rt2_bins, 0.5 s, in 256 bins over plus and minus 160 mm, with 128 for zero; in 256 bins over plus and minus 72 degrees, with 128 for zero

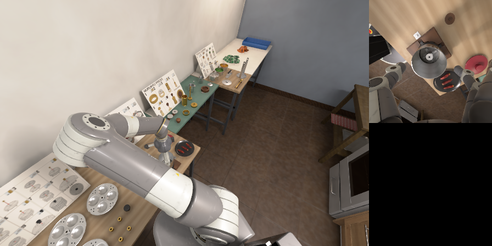R 499 17 152, 0 0 -100, 99 -15 0, 114, tips 0 -70 176, 30 125 156, 0 67 178, -30 125 157. Base. Camera 11 122 975, 61 -30 -74, -44 -90 0

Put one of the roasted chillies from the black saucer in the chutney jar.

0 116 100 132 128 122 125 103 128 139 128 128 128 128 128 118 128 128 128 128 128 128 128
